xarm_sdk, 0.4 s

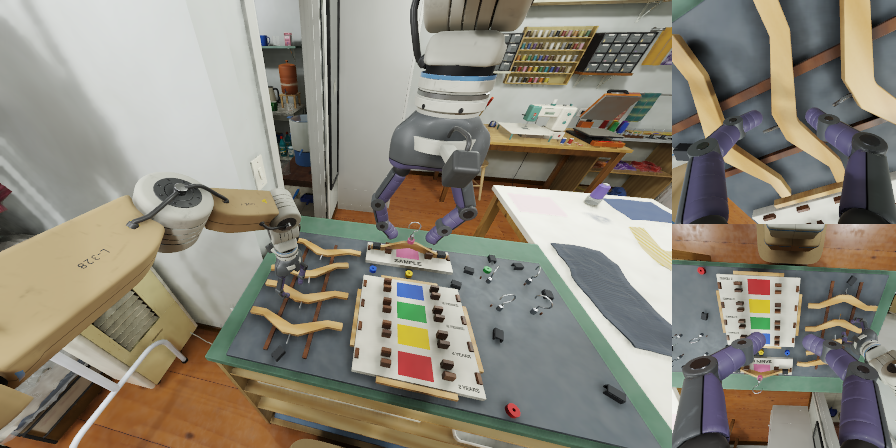R 344 -39 457, 0 0 -100, 0 100 0, 35, tips 0 -26 146, 0 26 146. L 486 226 68, -1 0 -100, 92 -40 0, 42, tips 0 29 146, 0 -29 147. Base. Head 11 38. Camera 101 18 652, 77 15 -62, 19 -98 0
right.set_servo_cartesian([343.5, -39.1, 456.8, -179.9, -0.1, -180.0])
right.set_gripper_position(239)
right.move_thumb(0.0, -26.1, 145.6)
right.move_index(0.0, 26.0, 146.1)
left.set_servo_cartesian([486.2, 226.1, 68.3, -179.8, 0.2, 66.7])
left.set_gripper_position(282)
left.move_thumb(0.0, 29.4, 146.2)
left.move_index(0.0, -29.0, 146.8)
base.move(0.0, 0.0, 0.0)
head.move(11.1, 38.4)

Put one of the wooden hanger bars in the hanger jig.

right.set_servo_cartesian([343.6, -39.1, 456.8, -180.0, 0.0, -180.0])
right.set_gripper_position(241)
right.move_thumb(0.0, -26.3, 145.6)
right.move_index(0.0, 26.4, 146.2)
left.set_servo_cartesian([486.7, 226.6, 34.8, -180.1, 0.0, 66.2])
left.set_gripper_position(281)
left.move_thumb(0.0, 29.6, 146.2)
left.move_index(0.0, -29.2, 147.0)
base.move(0.1, 0.1, 0.0)
